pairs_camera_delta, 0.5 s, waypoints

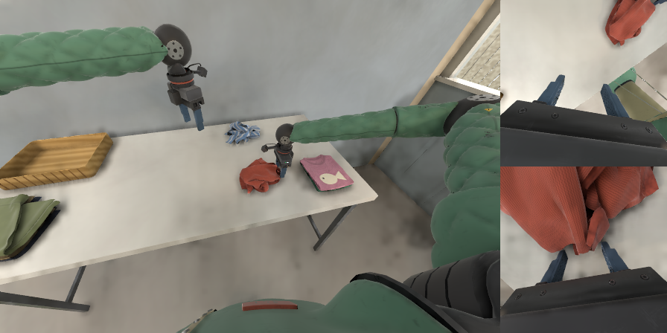R 148 17 824, 0 70 71, -18 -70 69, 64. L -190 -149 560, 0 70 71, 73 49 -48, 69. Base. Head -12 45. Camera 1428, 0 -70 -71

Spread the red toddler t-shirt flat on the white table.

R: position x=+0 y=+7 z=+8 rotation rx=+0.1 ry=+0.0 rz=+0.0 | L: position x=+0 y=+0 z=+0 | base forward=+0 left=+0 turn_left=+0.0
